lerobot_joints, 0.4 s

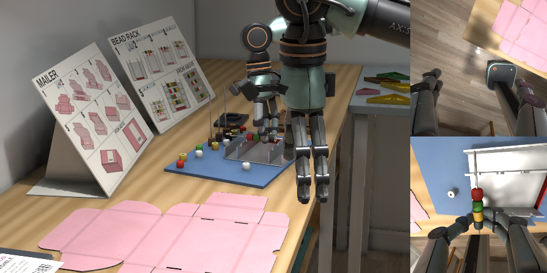R joints -12 24 93 35 -85 119, 323 -329 77, -9 19 -98, -50 -86 -12, 12, tips 0 -15 145, 12 14 146, -12 14 147. L joints -1 36 115 38 -109 105, 396 363 261, 0 0 -100, 0 -100 0, 126, tips 0 75 145, 12 -74 147, -12 -74 147. Torso joints 931. Base. Camera 586 1206 599, -7 -95 -32, -100 8 -2
{"right_j1.pos": -12.3, "right_j2.pos": 23.9, "right_j3.pos": 92.6, "right_j4.pos": 34.9, "right_j5.pos": -85.2, "right_j6.pos": 118.9, "right_grip.pos": 9, "right_thumb_x.pos": 0.0, "right_thumb_y.pos": -15.0, "right_thumb_z.pos": 145.1, "right_index_x.pos": 11.5, "right_index_y.pos": 14.0, "right_index_z.pos": 146.3, "right_middle_x.pos": -11.5, "right_middle_y.pos": 13.6, "right_middle_z.pos": 146.7, "left_j1.pos": -1.4, "left_j2.pos": 35.6, "left_j3.pos": 114.7, "left_j4.pos": 37.9, "left_j5.pos": -108.5, "left_j6.pos": 104.9, "left_grip.pos": 100, "left_thumb_x.pos": 0.0, "left_thumb_y.pos": 75.1, "left_thumb_z.pos": 145.4, "left_index_x.pos": 11.5, "left_index_y.pos": -74.1, "left_index_z.pos": 146.5, "left_middle_x.pos": -11.5, "left_middle_y.pos": -74.1, "left_middle_z.pos": 146.5, "t1.pos": 930.7, "forward.pos": 0.0, "left.pos": 0.0, "turn_left.pos": 0.0}

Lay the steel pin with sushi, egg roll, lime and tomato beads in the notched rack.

{"right_j1.pos": -8.2, "right_j2.pos": 23.0, "right_j3.pos": 85.9, "right_j4.pos": 36.4, "right_j5.pos": -87.9, "right_j6.pos": 116.8, "right_grip.pos": 0, "right_thumb_x.pos": 0.0, "right_thumb_y.pos": -11.1, "right_thumb_z.pos": 144.1, "right_index_x.pos": 11.5, "right_index_y.pos": 11.0, "right_index_z.pos": 145.2, "right_middle_x.pos": -11.5, "right_middle_y.pos": 9.6, "right_middle_z.pos": 145.8, "left_j1.pos": -1.3, "left_j2.pos": 35.4, "left_j3.pos": 114.6, "left_j4.pos": 37.8, "left_j5.pos": -108.6, "left_j6.pos": 104.8, "left_grip.pos": 100, "left_thumb_x.pos": 0.0, "left_thumb_y.pos": 75.2, "left_thumb_z.pos": 145.4, "left_index_x.pos": 11.5, "left_index_y.pos": -74.1, "left_index_z.pos": 146.5, "left_middle_x.pos": -11.5, "left_middle_y.pos": -74.1, "left_middle_z.pos": 146.5, "t1.pos": 930.7, "forward.pos": 0.0, "left.pos": 0.0, "turn_left.pos": 0.0}
